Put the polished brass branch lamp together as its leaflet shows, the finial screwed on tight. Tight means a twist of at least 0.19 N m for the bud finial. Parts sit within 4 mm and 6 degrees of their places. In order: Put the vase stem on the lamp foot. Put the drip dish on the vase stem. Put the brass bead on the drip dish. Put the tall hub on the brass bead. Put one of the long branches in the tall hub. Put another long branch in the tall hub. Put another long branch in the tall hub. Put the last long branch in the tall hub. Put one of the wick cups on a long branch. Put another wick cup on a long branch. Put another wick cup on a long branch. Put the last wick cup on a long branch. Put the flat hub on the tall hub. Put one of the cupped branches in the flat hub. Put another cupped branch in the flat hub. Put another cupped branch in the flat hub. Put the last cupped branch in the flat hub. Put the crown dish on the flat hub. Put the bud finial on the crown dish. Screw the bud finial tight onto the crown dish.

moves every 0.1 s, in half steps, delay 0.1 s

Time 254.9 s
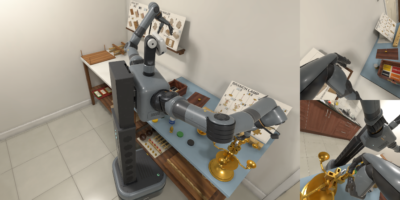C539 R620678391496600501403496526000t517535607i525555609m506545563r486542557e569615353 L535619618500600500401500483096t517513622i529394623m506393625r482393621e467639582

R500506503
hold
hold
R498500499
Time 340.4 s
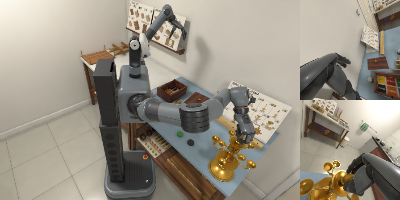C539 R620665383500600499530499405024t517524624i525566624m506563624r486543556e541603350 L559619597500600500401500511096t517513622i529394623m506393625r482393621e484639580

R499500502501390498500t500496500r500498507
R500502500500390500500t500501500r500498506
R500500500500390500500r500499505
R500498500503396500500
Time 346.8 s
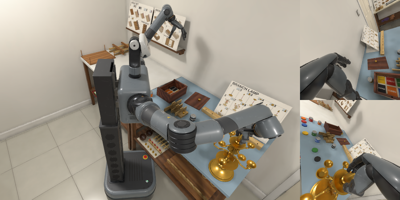C539 R620665383500600500523501597033t516522624i526572625m506572625r487540567e534612341 L559619596500600500401500511096t517513622i529394623m506393625r482393621e484639580

R499500504502416501500t500505500i499493500m500494500
R498500503502442501500i500498500m500500499
R497498500500470500500t500504499i500497499m500498499
Rt500509497i500495498m500496498r500500498
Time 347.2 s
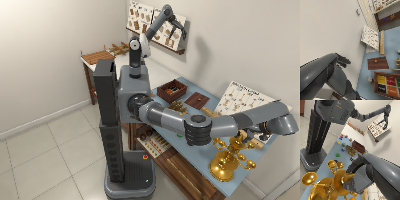C539 R620665383499600500454500589021t517527624i525565626m506564625r487540567e549615350 L559619597500600500401500511096t517513622i529394623m506393625r482393621e484639580

Rt501510497i500494498r500500497
Rt501508498i500496499r500500497
Rt501509498i500495499m500495499r500500497
Rr500500497
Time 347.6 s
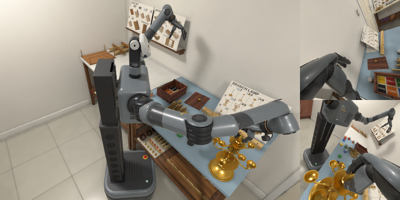C539 R620665383499600500450500587019t517528623i525564625m506563624r487540564e549615351 L559619596500600500401500511096t517513622i529394623m506393625r482393621e484639580

Rr500500497
hold
Rt500510498r500500497
hold
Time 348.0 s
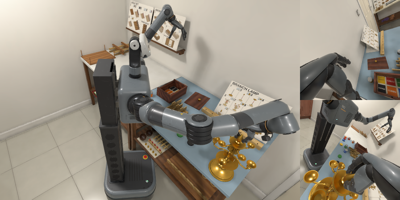C539 R620665383499600500450500587019t517528624i525564625m506563625r487540560e549615351 L559619596500600500401500511096t517513622i529394623m506393625r482393621e484639580

hold
R502498501500522500500r500501499e486492489
R502500501500548500500
R500500500500576500500
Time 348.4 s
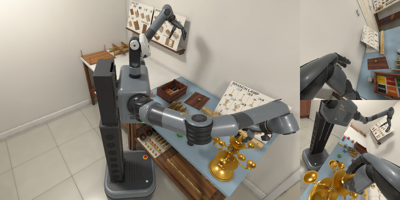C539 R620665383499600500452500588019t517528624i525564625m506563625r487540558e548615350 L559619596500600500401500511096t517513622i529394623m506393625r482393621e484639580

R501500498500598500500r500501499e419484444
R501500498501608498500t501510497i500495498
R501500498501608498500t501511497i500494498m500495498r500501499
R502500497501600498500t501513497i499493498m500494498
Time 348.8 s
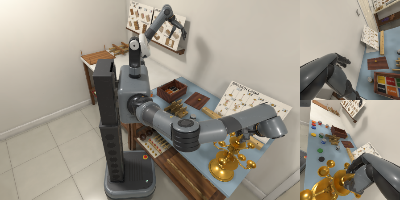C539 R620665383499600500521501598019t517528624i525564625m506563625r487542557e533612340 L559619596500600500401500511096t517513622i529394623m506393625r482393621e484639580

R502500497500594500500t501513496
R502500497500590500500
R502500497501588498500
R501500498501588498500
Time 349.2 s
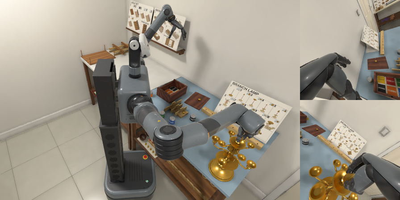C539 R620665384499600500575501566019t517528623i525564625m506563625r486542556e519613333 L559619597500600500401500511096t517513622i529394623m506393625r482393621e484639580

R502500497500592500500
R502500497500594500500e518488509
R502500497500600500500
R501500496500606500500
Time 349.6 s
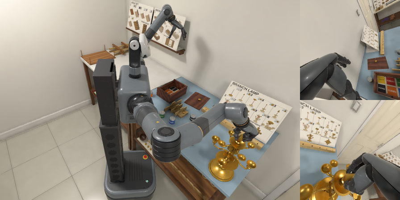C539 R620665384500600501600500497019t517528623i525563625m506563625r486542556e519613333 L559619596500600500401500511096t517513622i529394623m506393625r482393621e484639580

R501500496500608500500
R500500497500610500500e578470556
R500498497499610502500
R500498497499608502500
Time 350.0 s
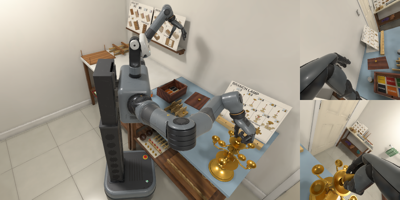C539 R620665383501600501567500426019t517528623i525563625m506562624r486542556e533608341 L559619597500600500401500511096t517513622i529394623m506393625r482393621e484639580

R497498498497590500500e560486560
R497498498497566500500t501512497i500495498m500496498
R497498498500538500500t501505499i500498499m500498499
R497498498502512501500t500499500i500501500m500501500
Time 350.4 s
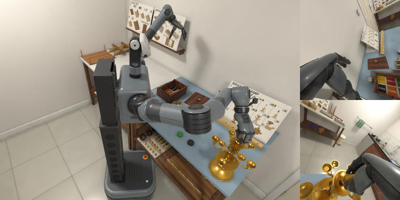C539 R620665383501600499512499401019t517527623i525563625m506562625r486542556e546605353 L560619597500600500401500511096t517513622i529394623m506393625r482393621e484639580

R497498498500482500500t500499500i500501500m500501500
R498498499500456500500t500499500i500502500m500502500
R498500499500430500500t500499500i500502500m500503500
R501500498500406500500t500496500i500505500m500505500r500500501e437510441
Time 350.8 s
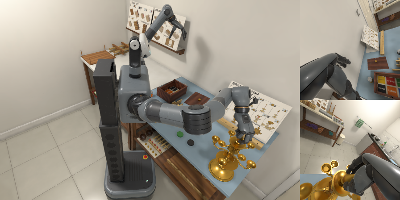C539 R620665383500600499516499401023t517525624i525564625m506563624r486542556e544605352 L559619596500600500401500511096t517513622i529394623m506393625r482393621e484639580

R500500500502392501500t500494500i501507500m500507500r500499505
R499500502503390500500t500496500m500506500r500499505
R500500500501390498500t500499500r500499505
R500500500501390498500t500502500r500499505
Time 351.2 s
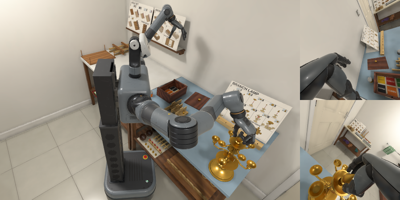C539 R620665383500600500578500438035t517520624i526571625m506571624r487541560e530609339 L559619596500600500401500511096t517513622i529394623m506393625r482393621e484639580

R499500502501394498500r500499505
R499498502501398498500
R500498500502404497500
R502498501502410497500
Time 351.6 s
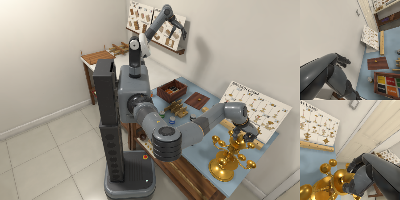C539 R620665383499600499599501510034t517521624i526572625m506572624r487540566e518613333 L559619596500600500401500511096t517513622i529394623m506393625r482393621e484639580

R502498501501412498500e515488510
R502498501500410500500
R500496503501408498500
R500498503503404500500
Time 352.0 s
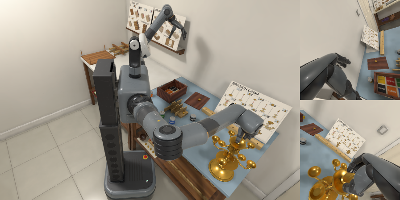C539 R620665383499600499572501569034t517521624i526572625m506572624r487540567e521612334 L559619596500600500401500511096t517513622i529394623m506393625r482393621e484639580

R500498503503396500500
R500500503502392501500t500506500i499494500m500494500
R500500503500392500500t500511500i499489500m500489500
R500500503500404500500t500504500i500499500m500498500
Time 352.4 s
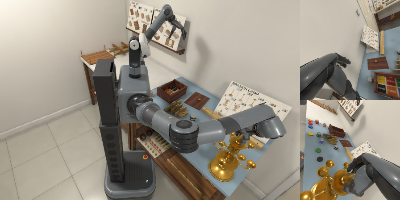C539 R620665383500600500505500600031t517523624i526571625m506571625r487540567e536612342 L559619596500600500401500511096t517513622i529394623m506393625r482393621e484639580

R500500503500426500500t500499500i500499500m500499500
R499500502500454500500t500504499i500497499m500498499
Rt500510498i499493499m500494499r500500498
Rt501515496i499493498m500493498r500500497
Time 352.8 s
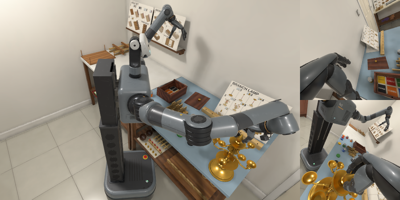C539 R620665384500600500454500589024t517525624i525567625m506566625r487540567e549616350 L559619596500600500401500511096t517513622i529394623m506393625r482393621e484639580

Rt501512497m500496499r500500497
Rt501510498i500496499m500497499r500500497
R499500502500514500500t501509498r500500497
R500500500500536500500r500500497
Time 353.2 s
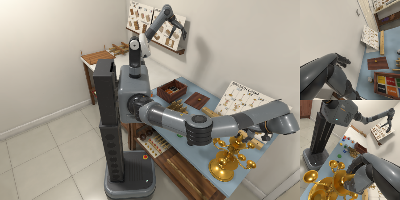C539 R620665383500600500451500587019t517528624i525564624m506563624r487540563e549616351 L559619596500600500401500511096t517513622i529394623m506393625r482393621e484639580

R500500500500564500500t501510498r500500497e453484463
R500500500500590500500
R501502498500604500500i500495499r500501497
R501502498501608498500t501511497m500496498
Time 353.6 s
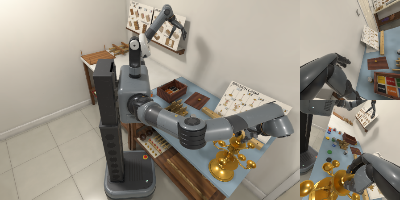C539 R620665383499600499494501600020t517527624i525564624m506563624r487540559e539613343 L559619596500600500401500511096t517513622i529394623m506393625r482393621e484639580

R501502498501604498500t502512497i499494499m500495498
R502502497500596500500t502513496i499493498r500501499
R502502497500590500500
R501502498501588498500t501512497r500501499
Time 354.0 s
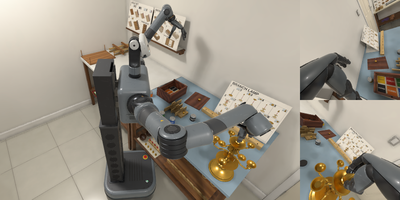C539 R620665383499600500565501576019t517528624i525565625m506563624r487542557e523613335 L559619596500600500401500511096t517513622i529394623m506393625r482393621e484639580

R501502498501588498500
R501502498500590500500
R501502498500592500500e511492506
R501502498500598500500
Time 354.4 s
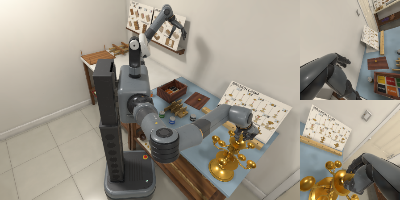C539 R620665384500600500598500521019t517528623i525564625m506563624r486543556e517614332 L559619596500600500401500511096t517513622i529394623m506393625r482393621e484639580

R502502497500604500500
R502502497500608500500
R501502496499610502500e577474551
R501500496499610502500
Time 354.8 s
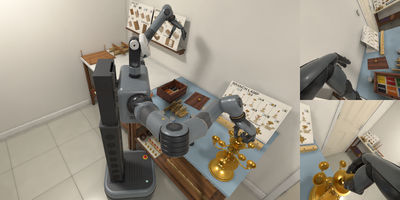C539 R620665384501600501585500448019t517528624i525564624m506563624r486543556e527611337 L559619597500600500401500511096t517513622i529394623m506393625r482393621e484639580

R500500497499610502500
R500500497499598502500e567484563
R500500497499576502500
R498500499499550502500t501508498i500497499m500498499
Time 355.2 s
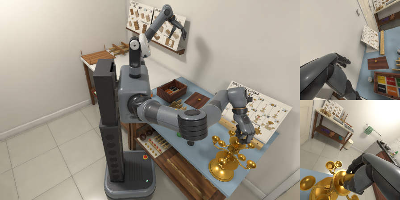C539 R620665383501600500524500403019t517527624i525564624m506563624r486543556e543607350 L559619597500600500401500511096t517513622i529394623m506393625r482393621e484639580

R498500499499524502500t500501500i500499500m500499500
R500500497500494500500t500499500i500501500m500501500
R500500497500468500500t500499500i500502500m500502500
R498500499500442500500t500499500i500503500m500503500
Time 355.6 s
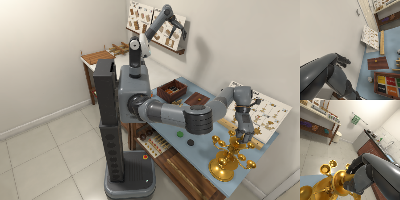C539 R620665383501600499504499400022t517526624i525564625m506563624r486543556e547606353 L559619597500600500401500511096t517513622i529394623m506393625r482393621e484639580

R500502497500414500500t500498500i500503500m500503500
R500500497502398501500t500495499i501506500m500506500r500499503e427512438
R498500499502392501500m500506500r500498506
R499500502501390498500t500498499r500498508
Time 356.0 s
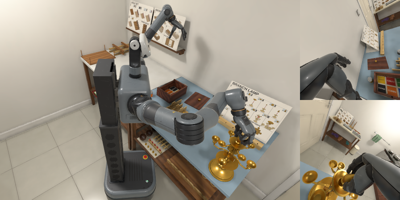C539 R620665383500600500558500418029t517523624i525569624m506568624r487542557e536608343 L559619596500600500401500511096t517513622i529394623m506393625r482393621e484639580

R500500500501390498500t500500501
R500498500501392498500r500500504
R502498501501398498500t500501500
R502498501501404498500r500500502
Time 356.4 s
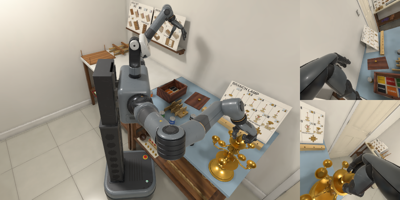C539 R620665383499600500599500485035t517521624i526572624m506572624r487540565e521613334 L559619596500600500401500511096t517513622i529394623m506393625r482393621e484639580

R502498501503408500500
R501498498503412500500e508490506
R501498498503412500500
R502496501501410498500
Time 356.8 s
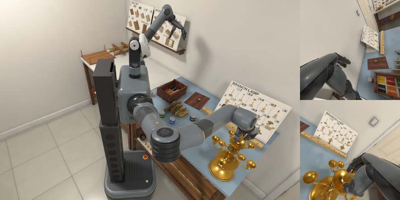C539 R620666383499600500586501552034t517522623i526572624m506572624r487540567e518613333 L559619596500600500401500511096t517513622i529394623m506393625r482393621e484639580

R500498503501408498500
R502498504502400501500
R500498503502394501500t500503500i500497500m500497500
R499498504502390501500t500509500i499491500m500491500
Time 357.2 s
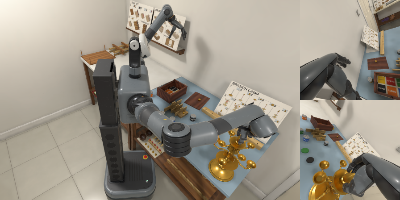C539 R620665383500600499533501594034t517522623i526572624m506572624r487540567e530612338 L559619596500600500401500511096t517513622i529394623m506393625r482393621e484639580

R499498504502396501500t500501500i500499500m500500501
R500500503502418501500t500505499i500498499m500498499r500500499
R500500503500444500500t501510498i500496499m500496499r500500497
R499500502499472502500t501513497i499493499m500493498
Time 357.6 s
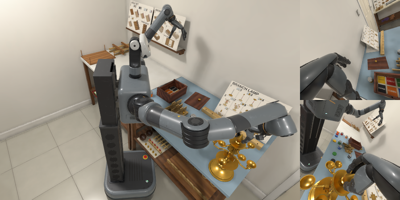C539 R620665383500600501462500592026t517526623i525568624m506568624r487540567e547616348 L559619596500600500401500511096t517513622i529394623m506393625r482393621e484639580

R499498502499490502500r500500497
Rt500512497i500494499r500500497
Rm500496499r500500497
R498498503500508500500r500500497
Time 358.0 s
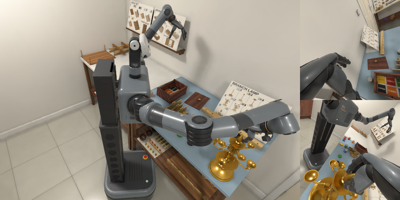C539 R620665383499600500450500587020t517528623i525565624m506564624r487540562e550617351 L559619596500600500401500511096t517513622i529394623m506393625r482393621e484639580

R499500502500526500500t501512497r500500497
R499500502500550500500
R499500502500580500500r500501498e437484451
R500500500500600500500
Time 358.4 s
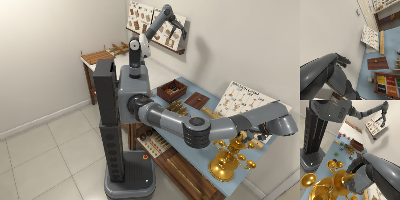C539 R620665383499600500468500595020t517528623i525565624m506564624r487540559e545616347 L559619596500600500401500511096t517513622i529394623m506393625r482393621e484639580

R500500500501608498500
R501500498501606498500r500501499
R501500498501600498500
R503502500500594500500
